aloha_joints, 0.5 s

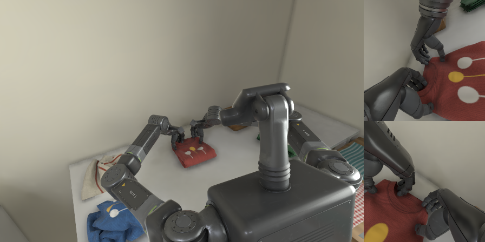R joints 104 26 -87 85 -123 66 -120, 676 -54 21, 4 7 -100, 99 12 5, 45, tips 15 17 124, 21 76 125, 4 77 125, -13 77 122, -27 79 109. L joints 93 26 -68 76 78 -63 -3, 668 56 21, 1 -6 -100, -66 75 -5, 44, tips 15 -17 124, 21 -76 125, 4 -76 125, -12 -77 122, -27 -79 109. Torso joints 114. Base. Camera -154 299 675, 82 -27 -51, -34 -94 -5
[1.624, 0.461, -1.180, 1.323, 1.365, -1.097, -0.060, 0.46, 0.015, -0.017, 0.124, 0.021, -0.076, 0.125, 0.004, -0.076, 0.125, -0.012, -0.077, 0.122, -0.027, -0.079, 0.109, 1.822, 0.445, -1.526, 1.481, -2.149, 1.145, -2.096, 0.47, 0.015, 0.017, 0.124, 0.021, 0.076, 0.125, 0.004, 0.077, 0.125, -0.013, 0.077, 0.122, -0.027, 0.079, 0.109, 0.114, 0.000, 0.000, 0.000]

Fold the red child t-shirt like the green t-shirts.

[1.620, 0.460, -1.180, 1.319, 1.364, -1.092, -0.065, 0.31, 0.015, -0.024, 0.124, 0.021, -0.067, 0.125, 0.004, -0.068, 0.125, -0.012, -0.067, 0.122, -0.028, -0.071, 0.109, 1.816, 0.446, -1.530, 1.486, -2.160, 1.140, -2.089, 0.21, 0.015, 0.024, 0.124, 0.021, 0.068, 0.125, 0.004, 0.069, 0.125, -0.013, 0.066, 0.122, -0.028, 0.068, 0.109, 0.113, 0.000, 0.000, 0.000]
